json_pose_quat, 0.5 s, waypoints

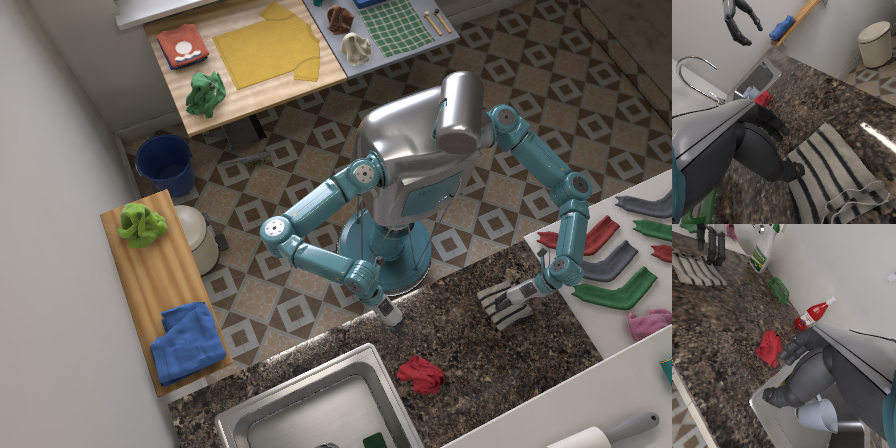R 455 -337 1103, 0 0 -100, 93 38 0, 51, tips 15 14 124, 21 80 126, 4 80 125. L 540 61 998, 0 -5 -100, -2 100 -5, 49, tips 15 -15 125, 21 -79 125, 4 -79 125. Base. Camera 683 -643 2539, -35 19 -92, 41 91 3
{"right": {"position": [0.455, -0.337, 1.103], "rotation": [0.000, -0.559, -0.829, 0.002], "gripper": 0.051, "thumb": [0.015, 0.014, 0.124], "index": [0.021, 0.080, 0.126], "middle": [0.004, 0.080, 0.125]}, "left": {"position": [0.540, 0.061, 0.998], "rotation": [0.001, 0.011, -1.000, 0.026], "gripper": 0.049, "thumb": [0.015, -0.015, 0.125], "index": [0.021, -0.079, 0.125], "middle": [0.004, -0.079, 0.125]}, "base": [0.000, 0.000, 0.000]}

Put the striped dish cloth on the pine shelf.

{"right": {"gripper": 0.052, "thumb": [0.015, 0.013, 0.124]}, "left": {"position": [0.541, 0.029, 0.969], "rotation": [0.001, 0.013, -1.000, -0.022], "index": [0.021, -0.079, 0.126]}}
